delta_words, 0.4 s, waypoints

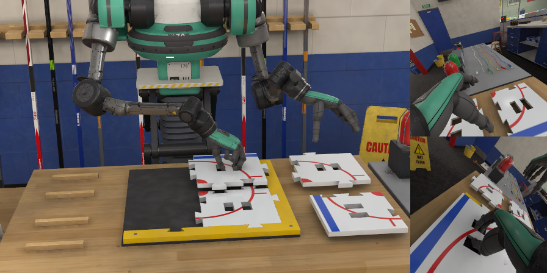R 57 737 1642, 3 100 1, 100 -3 9, 16, tips 15 32 124, 24 63 125, 6 63 125, -10 42 56, -22 42 51. L 349 596 1546, 23 88 -43, -97 19 -13, 96, tips 15 12 123, 21 -106 124, 4 -106 125, -13 -107 122, -28 -104 102. Base. Camera 785, -1 36 93, 100 2 0

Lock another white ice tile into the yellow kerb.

R right 3 down 4 near 1 tipaway 0 close 15t503527489i498485495m500487495r500500500l501500500 L right 0m500500500 B500500500
